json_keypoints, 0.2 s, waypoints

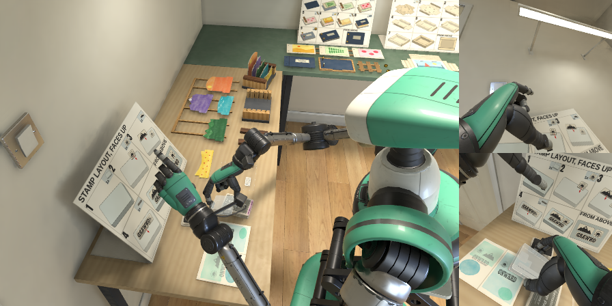R 512 92 89, -20 37 -91, 96 28 -9, 56, tips 15 12 124, 24 83 125, 6 83 125, -10 43 56, -22 42 51. L 629 170 273, 79 -56 -25, -37 -12 -92, 72, tips 15 12 123, 15 -106 123, 7 -44 74, -10 -40 66, -21 -39 59. Base. Camera 262 630 878, 28 -66 -70, -92 -39 0
{"right": {"points": [535.6, 47.2, 198.0, 475.9, 81.3, 92.7, 548.2, 102.6, 85.8], "thumb": [15.2, 12.0, 124.2], "index": [23.9, 82.6, 125.3], "middle": [6.4, 82.9, 125.4], "ring": [-10.1, 43.1, 55.8], "little": [-21.8, 41.6, 50.7]}, "left": {"points": [534.6, 237.1, 302.7, 611.9, 164.2, 230.5, 646.4, 174.9, 315.1], "thumb": [15.0, 12.0, 122.7], "index": [15.5, -106.2, 123.5], "middle": [6.5, -43.9, 74.0], "ring": [-9.9, -40.0, 66.2], "little": [-21.1, -39.1, 59.2]}, "base": [0.0, 0.0, 0.000]}

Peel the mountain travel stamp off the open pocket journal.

{"right": {"points": [558.3, 14.5, 195.5, 494.8, 65.3, 102.0, 553.3, 83.3, 92.5], "thumb": [18.1, 49.8, 114.3], "index": [22.5, 62.8, 122.5], "middle": [6.0, 64.8, 120.8], "ring": [-10.2, 43.4, 55.6], "little": [-21.4, 41.6, 50.7]}, "left": {"points": [526.6, 227.3, 290.2, 604.1, 155.4, 217.1, 639.0, 165.9, 301.6], "thumb": [14.9, 12.8, 123.2], "middle": [6.5, -43.9, 74.1], "ring": [-10.0, -39.8, 64.7], "little": [-20.8, -39.2, 59.3]}, "base": [0.2, 0.0, -0.001]}
